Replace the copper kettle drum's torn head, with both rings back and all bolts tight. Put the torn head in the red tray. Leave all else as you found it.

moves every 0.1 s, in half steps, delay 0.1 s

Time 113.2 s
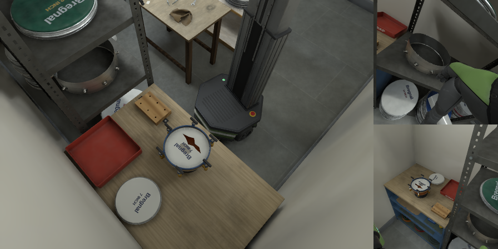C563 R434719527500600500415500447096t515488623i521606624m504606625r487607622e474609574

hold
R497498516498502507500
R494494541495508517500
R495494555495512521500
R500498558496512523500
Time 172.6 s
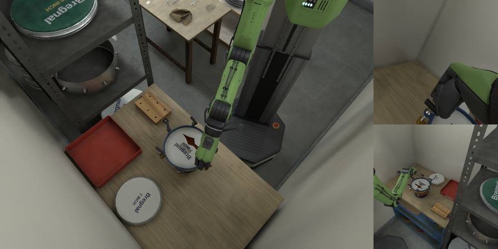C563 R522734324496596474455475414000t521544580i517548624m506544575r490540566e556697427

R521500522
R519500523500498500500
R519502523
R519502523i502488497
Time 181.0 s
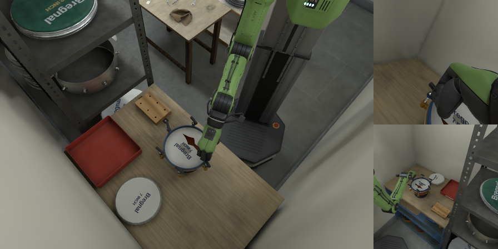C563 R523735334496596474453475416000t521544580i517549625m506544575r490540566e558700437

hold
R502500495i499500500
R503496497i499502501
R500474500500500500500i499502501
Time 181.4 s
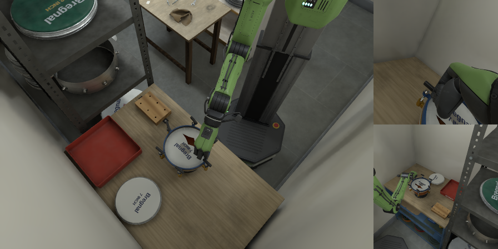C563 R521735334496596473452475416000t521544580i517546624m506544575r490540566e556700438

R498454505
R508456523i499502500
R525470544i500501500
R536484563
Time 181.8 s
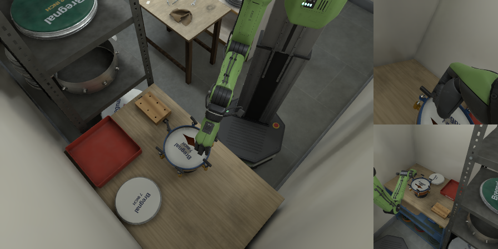C563 R522727337496596473452475416000t521544580i517546624m506544575r490540566e556700439

R538496574500498500500
R526518554i500502501
R513536523502498499500
R505544502
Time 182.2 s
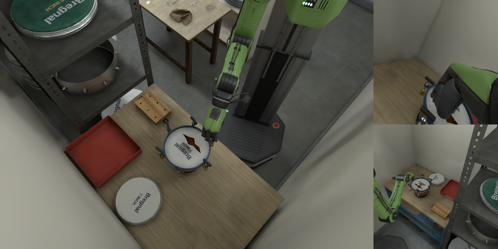C563 R528728350496596473453474415000t521544580i518546624m506544575r490540566e561702452

R504542501
R510526511500498500500
R519508523
R520500525498498501500
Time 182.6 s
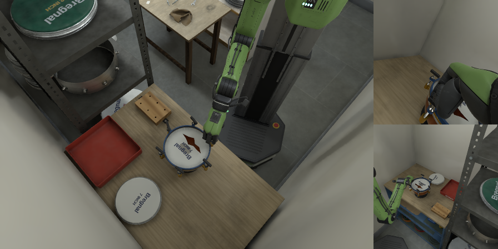C563 R530735351497596474454475415000t521544580i518548625m506544575r490540566e563703455

R519500523500498500500
R518500521i501492498
R519500523502498499500i501487497
R518500521i502483495
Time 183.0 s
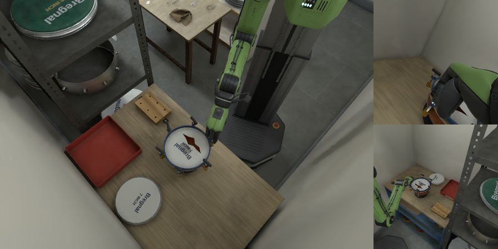C563 R533735355497596473455475414000t521544580i515562628m506544575r490540566e565703459

R515502518i503479495
R514502516i504477494
Ri504473493
Ri505470491
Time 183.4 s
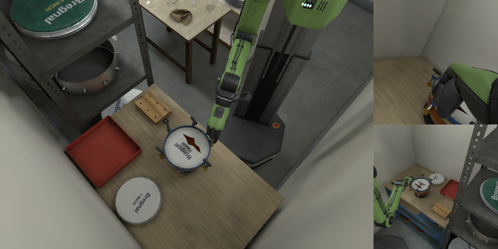C563 R533735355497596473456474414000t521544580i514566628m506544575r490540566e566703460

Ri505468490
Ri506466489
R514500516i504465488
R514500516i501479491
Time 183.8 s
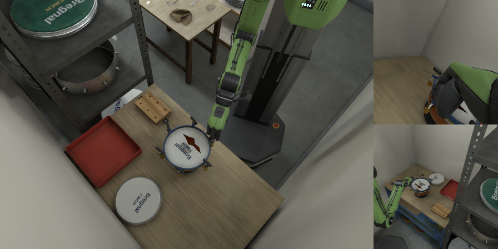C563 R534735357497596474456475414000t521544580i519543623m506544575r490540566e567703461

Ri501494497
Ri499502501
R499500496i499507503
Ri499507503
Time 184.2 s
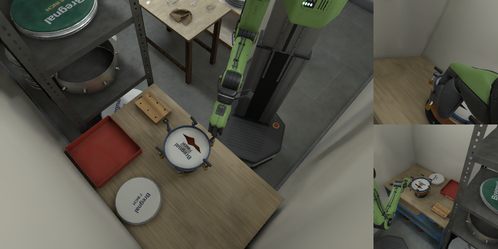C563 R535735358497596474456475414000t521543580i519539621m506544575r490540566e568702462

R501498497i499504502
R499500479500498500500i499504502
R494500460i499503501
R484500468500500500500
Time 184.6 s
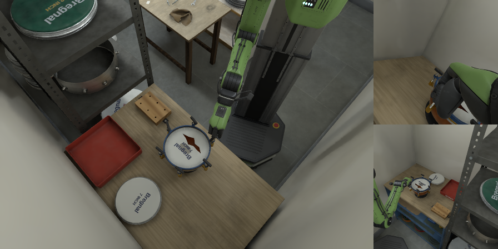C563 R535735355497596474456475414000t521544580i517546624m506544575r490540566e568703460

R479500490500502500500
R492500518
R506500534
R500498540498502501500
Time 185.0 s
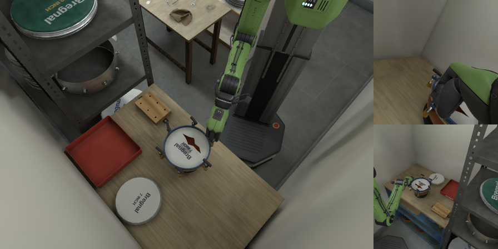C563 R533735355497596474455475414000t521544580i517548625m506544575r490540566e565703458

R483500534500506500500
R467502521500508500500
R457500505500508500500
R461500487500506500500
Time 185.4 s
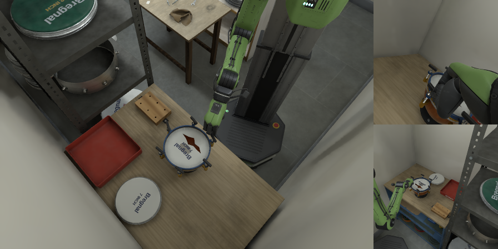C563 R529735360496596473452475416000t521544580i518545624m506544575r490540566e563702464

R472500470
R494500460i499505502
R510500458500496500500
R526500471500494500500i499505502
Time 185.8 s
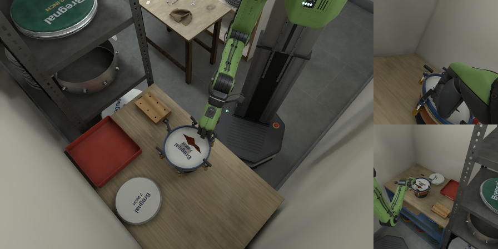C563 R525735354496596473451475417000t521544580i517546624m506544575r490540566e559702459

R536500489500492500500
R538498510500492500500
R533498526i500501500
R516500539
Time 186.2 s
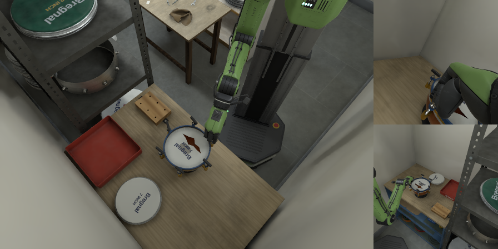C563 R531735352496596473455475415000t521544580i516553626m506544575r490540566e564703457

R498500541500502500500
R478500534500506500500i501493498
R461502523502508499500i500491498
R450502508502508499500i499492498
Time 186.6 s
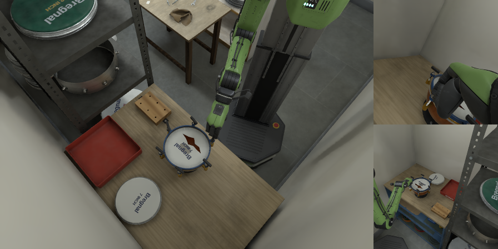C563 R533735358496596473453474415000t521544580i519555627m506544575r490540566e565702463

R442502498503508501500i499493498
R445502488i499495498
R482502509499500498500 B500500500
R485502516i498505502
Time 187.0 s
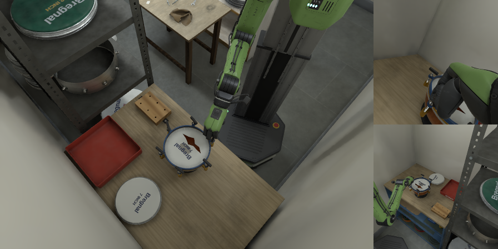C563 R530735354496596474451475417000t521544580i519537620m506544575r490540566e561702459

Ri498504502
Ri498505502
hold
Ri497507502
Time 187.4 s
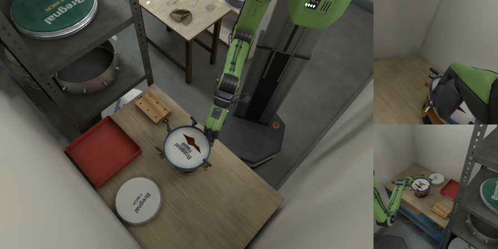C563 R531735354497596472451475417000t521543580i519540622m506544575r490540566e562702460

R483496519i497508502
R491484527503496503500
R493464532502496506500i497508502
R495444534i497508502
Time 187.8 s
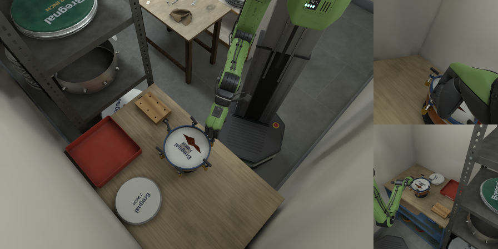C563 R532733356497596474452476416000t521543580i518544623m506544575r490540566e563702461

R498452524i496510503
R506478504i499503501
R507496491i500499500
hold
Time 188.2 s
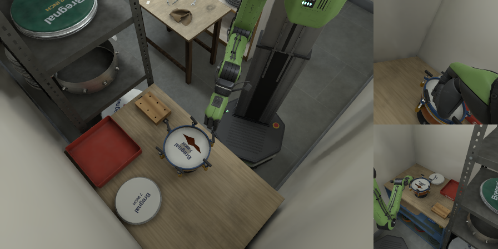C563 R531725361496596473453475416000t521544580i517551625m506544575r490540566e562702464

hold
R498500505500500500500
hold
R499500503
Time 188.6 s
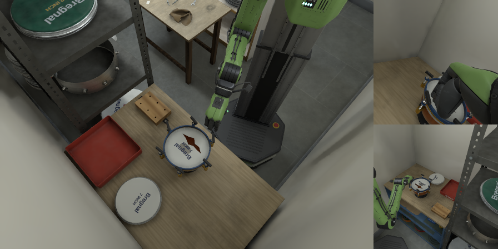C563 R531726360496596473453475415000t521544580i517547624m506544575r490540566e562702463

R499500503
hold
hold
hold
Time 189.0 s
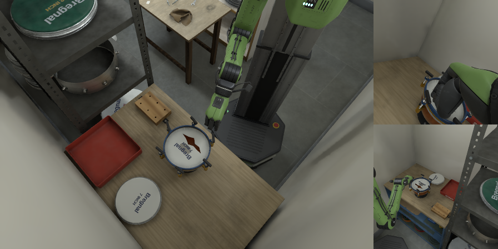C563 R531726361496596474453475416000t521544580i517547624m506544575r490540566e562702464

R510516486500498500500
R518532474500494500500
R514544480
R504546494
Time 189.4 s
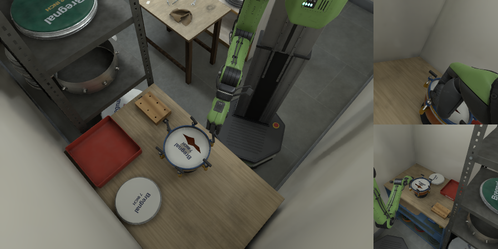C563 R533729358496596473454475415000t521544580i517547624m506544575r490540566e564702462

R493530515
R484510527500504500500
R474500522500506500500
R467500510500506500500
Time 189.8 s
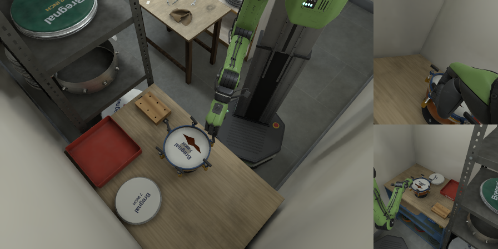C563 R531735361496596473454475415000t521544580i517546624m506544575r490540566e564702464

R466500493500506500500
R467500480500506500500
R478500470i499503501
R493498464500500500500
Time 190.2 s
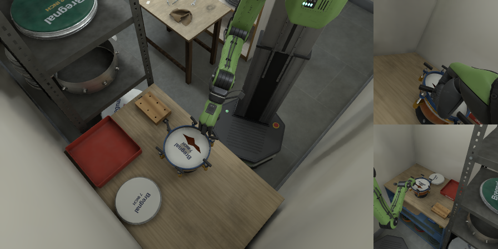C563 R525735359495596474450475417000t521544580i518545624m506544575r490540566e558701464

R508498465500496500500i499504501
R521498471500494500500i499504501
R531500485500494500500i499504501
R536500500500492500500i499505502
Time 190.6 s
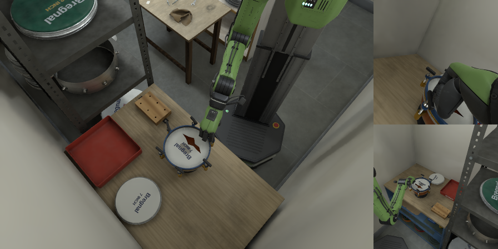C563 R527735352496596474452475416000t521544580i517547624m506544575r490540566e560702457

R535500515
R527500528i500501500
R513500536i501496499
R499502537500502500500i501492498
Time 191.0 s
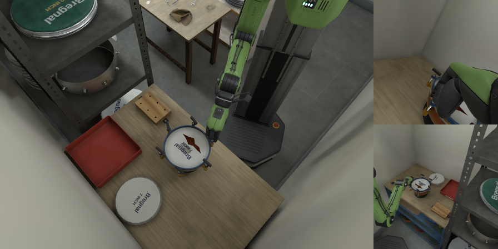C563 R533735355497596473455475414000t521544580i516557627m506544575r490540566e565703459

R483502534500504500500i501490497
R470502528502506499500
R458500513500508500500i500497499
R457500494500506500500i500499500
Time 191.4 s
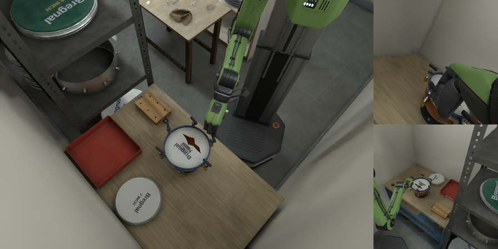C563 R530735361496596474452475416000t521544580i518545623m506544575r490540566e562702465

R470500477500504500500
R485500465i499503501
R500500464500498500500
R511498466500496500500
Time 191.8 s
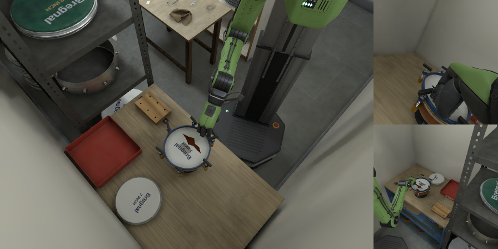C563 R524735356495596474450475417000t521544580i518544623m506544575r490540566e558702462

R523498477500494500500i499503501
R531500486500492500500i499503501
R537500501500494500500i499503501
R534500517500494500500
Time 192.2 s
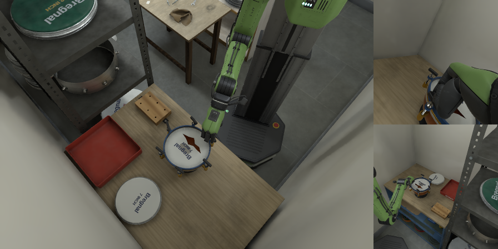C563 R529735352496596473454475415000t521544580i517549625m506544575r490540566e561702456

R524500532
R512500538500500500500
R495502538502504499500i500496499
R480502533502506499500
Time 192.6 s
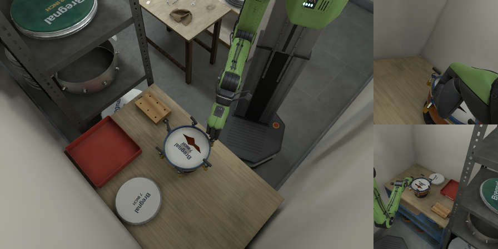C563 R533735357496596473455474414000t521544580i516553626m506544575r490540566e565702461

R466502523500506500500i500495499
R458500509500506500500i500498499
R462502490500506500500
R473500474500504500500i499500500
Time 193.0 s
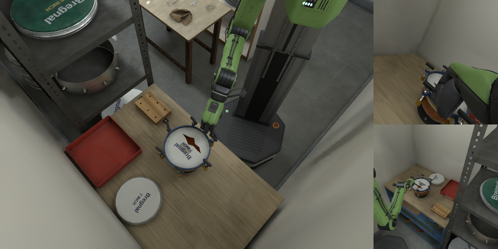C563 R527735361495596474451475416000t521544580i518544623m506544575r490540566e560701465

R490500466i500501501
R501500463500498500500i499502501
R514500469500496500500i499504501
R526498478500494500500i499504501
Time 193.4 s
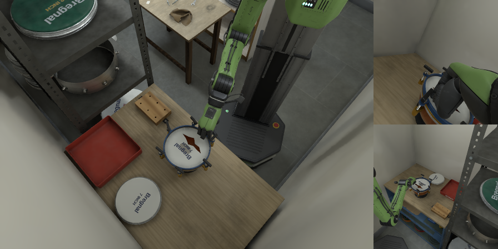C563 R525735354495596474451475417000t521544580i518544623m506544575r490540566e558702459

R535498491500492500500
R538498505500494500500i499504501
R531500521500496500500i499504501
R522500532i499503501
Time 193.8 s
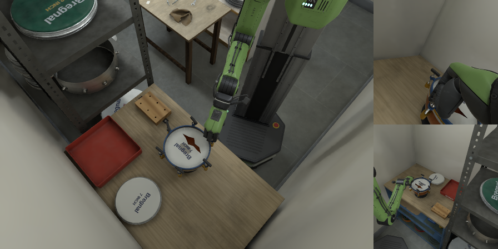C563 R531735353497596474455475414000t521544580i517547624m506544575r490540566e563703457

R504500535i500502501
R489502534500504500500
R477502523500506500500i500501500
R471500515500506500500i500499500
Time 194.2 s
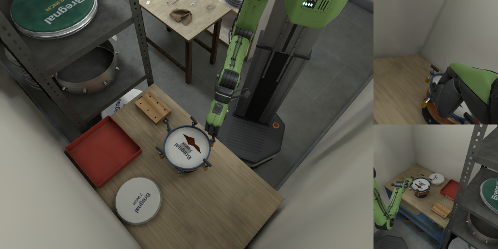C563 R532735360496596473454475415000t521544580i517548625m506544575r490540566e564702464

R481500507
R492500503
hold
hold
hold
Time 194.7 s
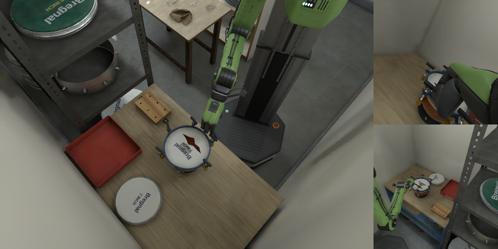C563 R528735362495596474452475416000t521544580i517548624m506544575r490540566e560701466

hold
R501500497
R502500495
hold
hold
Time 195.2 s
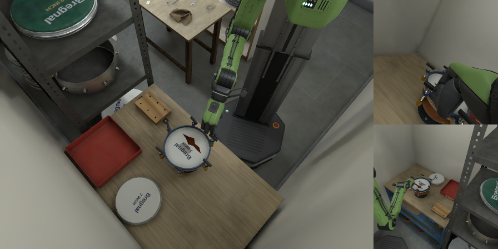C563 R528735361495596474452475416000t521544580i517548624m506544575r490540566e560701466

hold
R500470500500502500500
R499444496502502499500
R498448484515500499500
